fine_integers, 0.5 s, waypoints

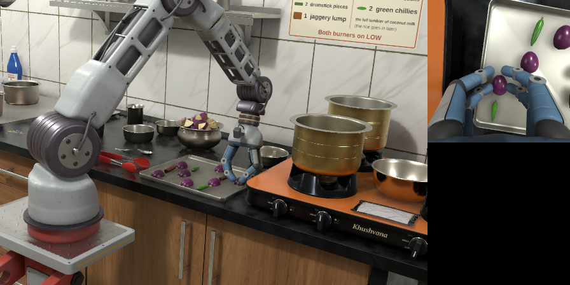R 758 -200 24, -28 -4 -96, -16 99 0, 10, tips 18 -14 145, 18 12 145, -18 21 146, -18 -19 146. Camera -476 -845 509, 83 49 -27, 53 -85 6
75818,-19992,2381,2282,-28457,327,1038,1842,-1437,14477,1842,1201,14455,-1842,2068,14576,-1842,-1855,14573

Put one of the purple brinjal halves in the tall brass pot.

75687,-20003,5470,2262,-28403,351,531,1842,-1247,14425,1842,877,14365,-1842,1263,14372,-1842,-1127,14363
